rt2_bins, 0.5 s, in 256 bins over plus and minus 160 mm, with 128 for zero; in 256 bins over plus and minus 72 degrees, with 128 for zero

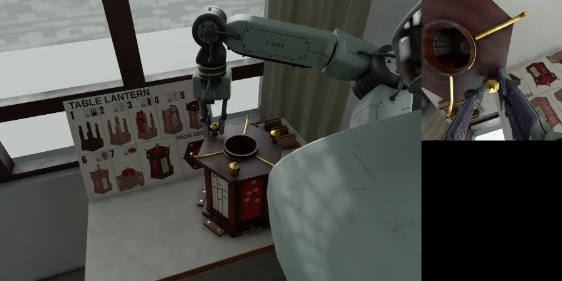R 628 108 237, 0 0 -100, 39 92 0, 22. Base. Camera 62 263 653, 76 -19 -62, -28 -96 -4

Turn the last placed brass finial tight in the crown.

0 128 128 129 128 128 22 255 128 128 128
